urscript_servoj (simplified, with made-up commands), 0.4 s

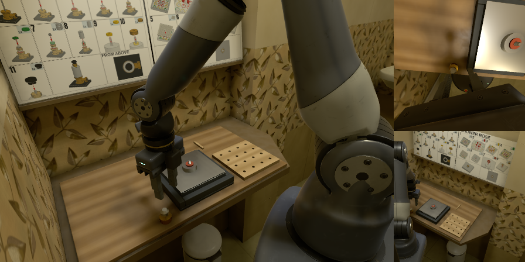R joints -8 31 109 0 40 12, 414 47 102, 0 -1 -100, -6 -100 1, 42. Torso joints 520. Base. Camera 109 390 492, 46 -75 -47, -87 -50 -5
servoj([-0.1331, 0.5464, 1.8946, -0.0077, 0.7040, 0.2018])
rq_move(158)
set_torso([0.520])
set_base([0.000, 0.000, 0.0000])

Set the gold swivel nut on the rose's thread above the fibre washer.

servoj([-0.1917, 0.6091, 1.8979, 0.0041, 0.6424, 0.0721])
set_base([0.000, 0.000, -0.0001])
